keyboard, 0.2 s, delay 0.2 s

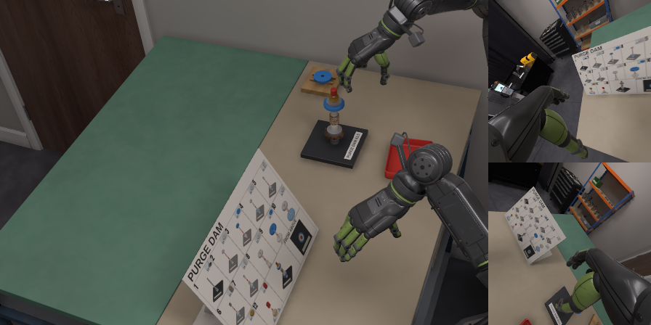R 179 1055 1300, -1 100 0, -99 -1 -11, 70, tips 15 3 125, 24 87 126, 6 90 125, -10 40 66, -22 39 60. L 132 1095 860, 0 100 0, 98 0 21, 96, tips 15 12 123, 21 -106 124, 4 -106 125, -13 -107 122, -28 -104 102. Base. Camera 1459, -7 70 71, 99 10 0

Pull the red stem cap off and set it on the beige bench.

R> a11 f23 w41 e8 x21 middle 0 -1 0
